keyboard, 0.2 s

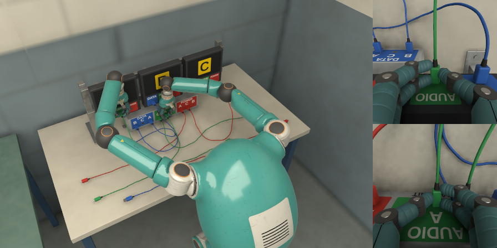R -124 1221 1307, -6 99 9, -83 0 -56, 6, tips 0 -9 144, 12 14 146, -12 13 146. L -340 1099 1188, -5 99 9, -90 -1 -43, 6, tips 0 12 144, 12 -11 146, -12 -11 146. Base. Camera 2087, -1 70 71, 100 2 0

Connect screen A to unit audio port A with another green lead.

R> a1 w4 x6 L> a2 w4 x6
